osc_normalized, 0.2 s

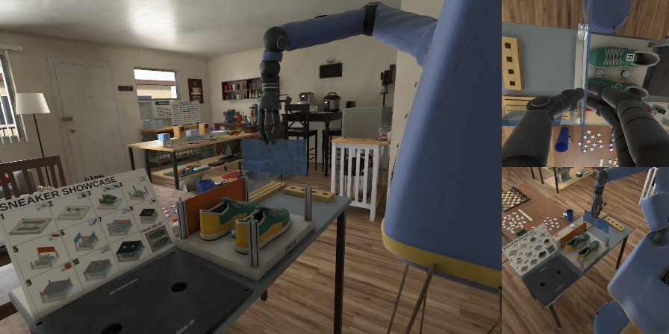R 672 -229 338, -3 7 -100, -8 99 7, 0, tips 0 -11 176, 15 9 178, -15 9 177. Base. Camera 54 610 476, 64 -74 -23, -76 -65 -4

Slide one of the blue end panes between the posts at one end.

[0.004, 0.003, -0.058, 0.002, 0.003, -0.017, 1.00, 0.000, 0.000, 0.000, 0.000, 0.000, 0.000, 0.000, 0.000, 0.000, 0.000, 0.000, 0.000]
